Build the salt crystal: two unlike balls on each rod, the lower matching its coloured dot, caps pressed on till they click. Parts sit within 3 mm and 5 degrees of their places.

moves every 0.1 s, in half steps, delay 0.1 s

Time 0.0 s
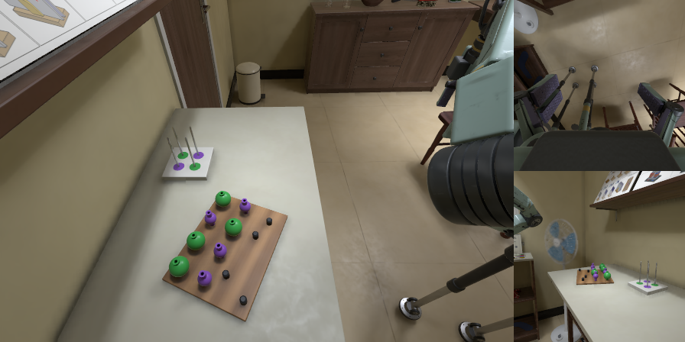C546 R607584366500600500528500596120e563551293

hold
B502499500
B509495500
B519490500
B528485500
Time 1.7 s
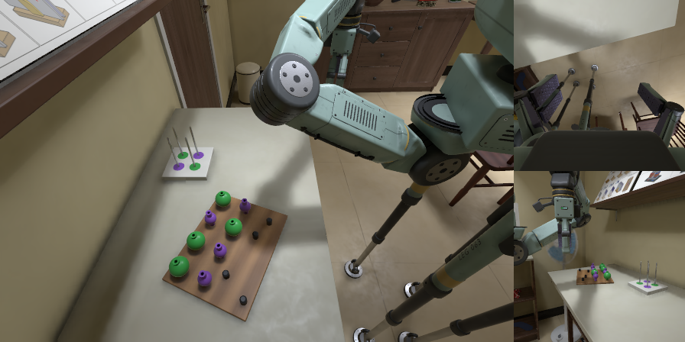C546 R550584423500600500528500596120e506551349

B534482500
B527485500
B518490500
hold
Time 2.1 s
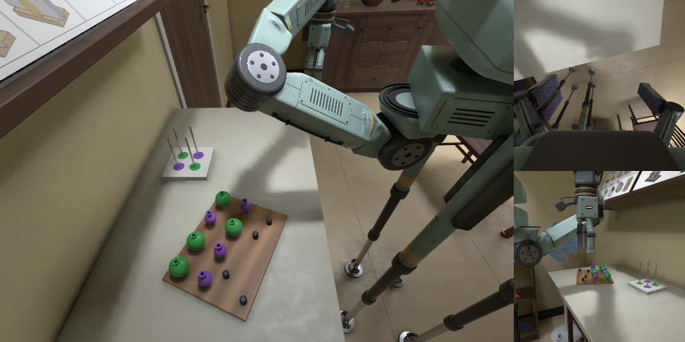C546 R541584433500600500528500596120e497551359

hold
hold
hold
hold
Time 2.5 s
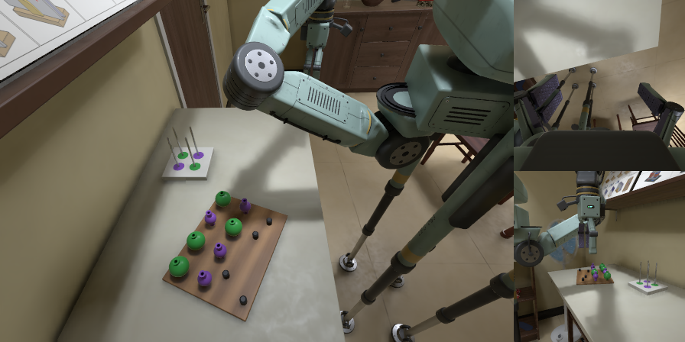C546 R541584432500600500528500596120e497551358

hold
hold
R492502490500500500460
R480504480500498500460
R461506459500498500460
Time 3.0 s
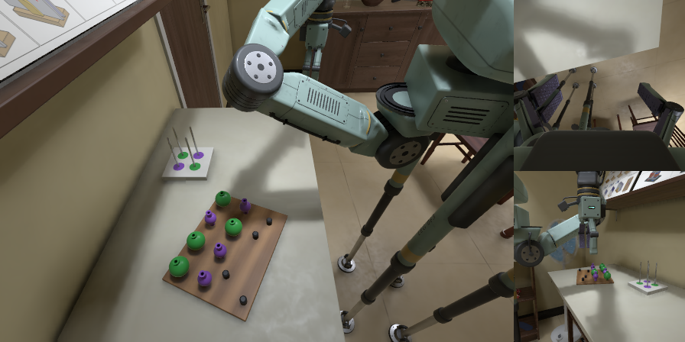C546 R539584430500600500528500596115e496552356

R445508442500496500460
R431510427500496500460e506530401
R427510420500496500460e524516384
R425510417498494500464e539504379
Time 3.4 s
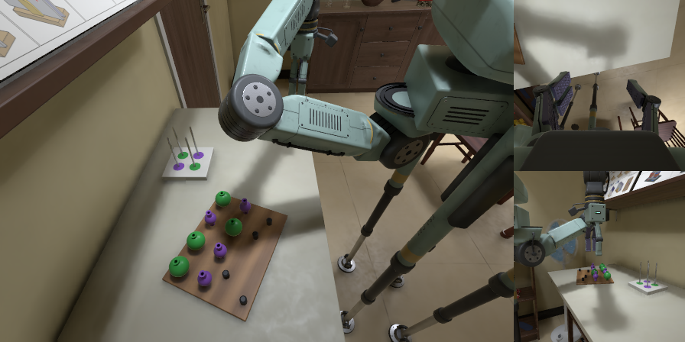C546 R525586416500600501525499597081e497558336

R422512415498494500500e552498384
R421512416498494502500e556500395
R423510417500494502500e560500406
R423510419e564492417
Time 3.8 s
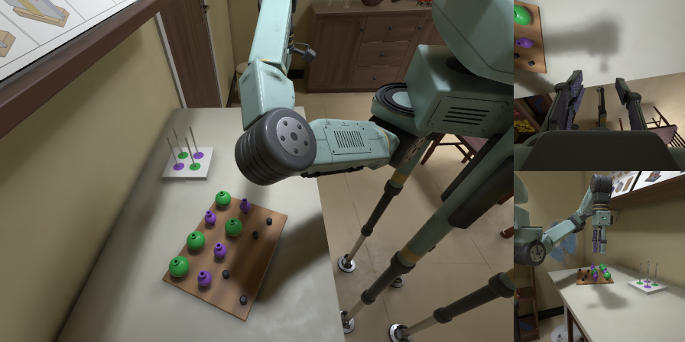C546 R509589398500600501521499598055e508559313

R421512416498496502500e562494429
R421512416498494502500e559494441
R421512416500494500500e553500450
R421510416500494502500e537512461
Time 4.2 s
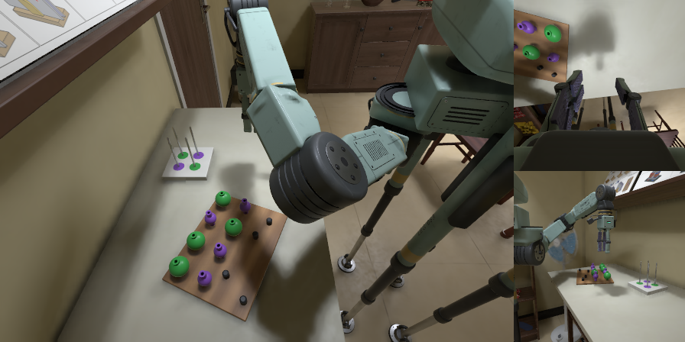C546 R492591381501600501518499598055e521559300

R421514416498494502500e533506468
R425522419498494502500e534498474
R428532424498494502500e525508479
R436546434500496502500e510526482
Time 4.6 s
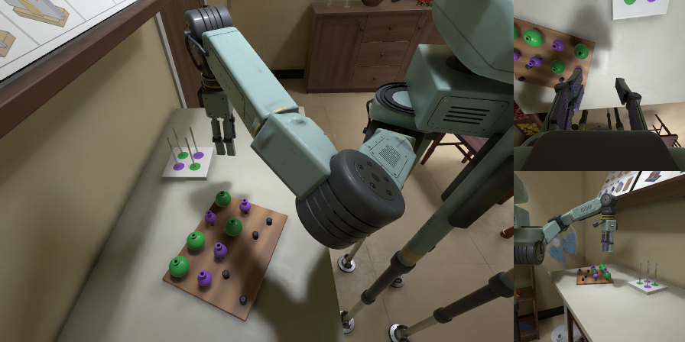C546 R476596363501600500513500599055e527561294

R446554446500496502500
R466546466
R481530482
R491514494500498502500
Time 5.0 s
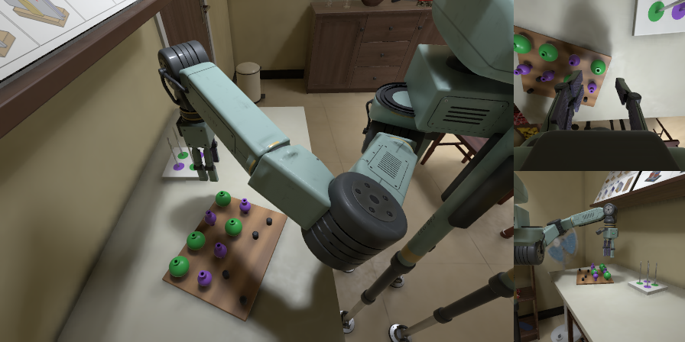C546 R468605355500600500512500599055e527567291

hold
hold
hold
hold
R502508500e504494501
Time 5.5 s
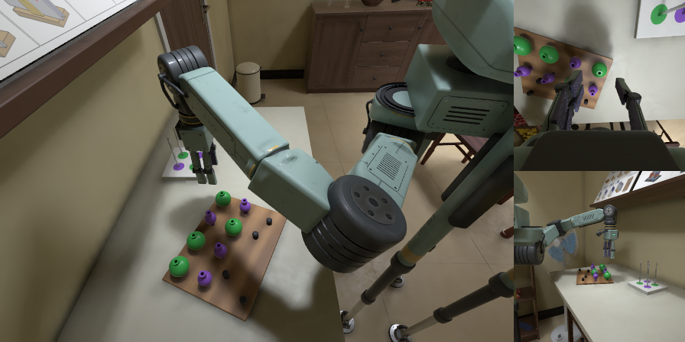C546 R468605355500600500511500599055e527567291

R504520501e511488498
R508540500e513488497
R510554500e512504490
R512564500
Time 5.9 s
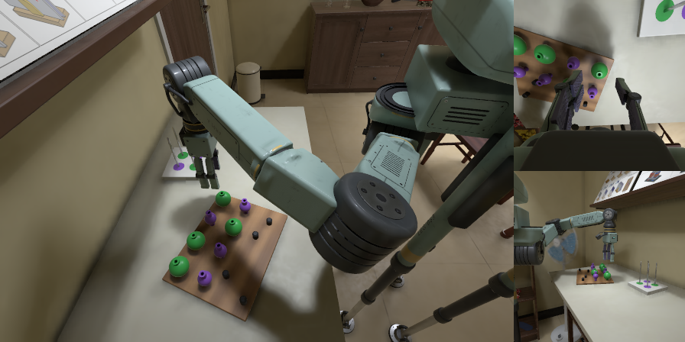C546 R469613355500600500511500599055e530566289

R511560498500500500500
R508548500
R504528499
R502512500
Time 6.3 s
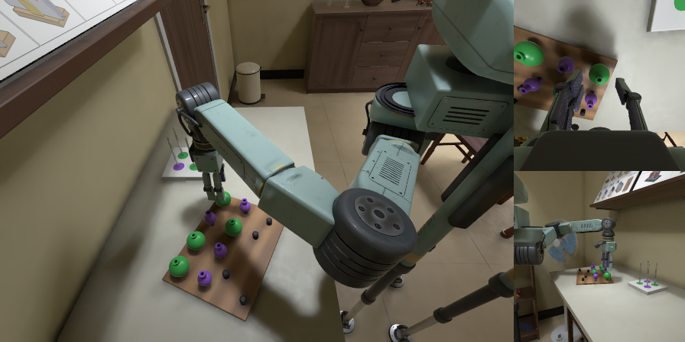C546 R471623355500600500511500599055e531571288

R502504500
hold
R500500500
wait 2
R500510500
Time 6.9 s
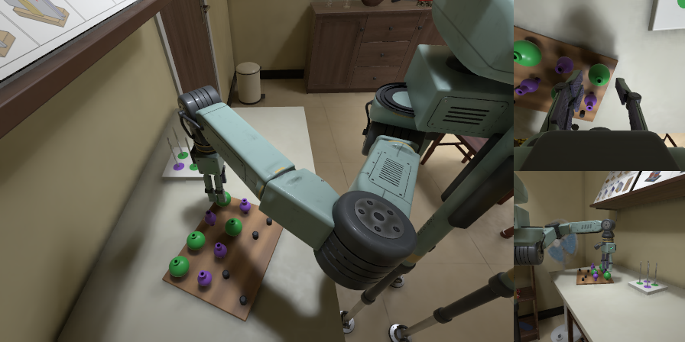C546 R471624355500600500511500599055e531571287

R500522500
R500536500
R500544500
R500540500
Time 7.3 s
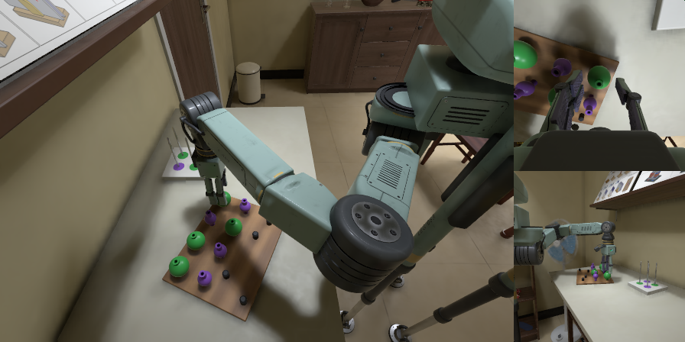C546 R471629355500600500511500599055e530574287

R500528500
hold
R500504500
hold
